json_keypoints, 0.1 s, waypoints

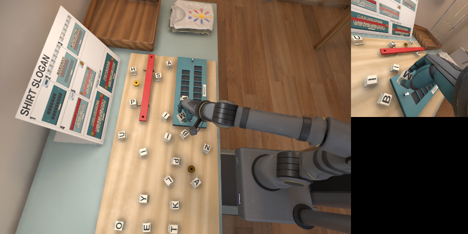R 450 -157 115, 18 12 -98, 53 -85 -1, 11, tips 13 23 105, 13 55 106, 6 37 54. Base. Camera 500 103 739, -4 -38 -93, -100 -7 7
{"arm": {"points": [428.8, -171.5, 232.2, 442.0, -143.8, 115.1, 458.1, -169.9, 114.8], "thumb": [12.6, 22.8, 104.6], "index": [12.7, 54.9, 105.6], "middle": [5.8, 37.1, 54.0]}, "base": [0.0, 0.0, 0.000]}

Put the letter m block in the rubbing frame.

{"arm": {"points": [406.1, -199.3, 232.5, 427.3, -183.1, 115.1, 432.3, -202.5, 115.0], "thumb": [13.2, 31.0, 102.7], "index": [13.7, 47.0, 103.6], "middle": [5.8, 37.1, 53.9]}, "base": [0.0, 0.5, 0.000]}
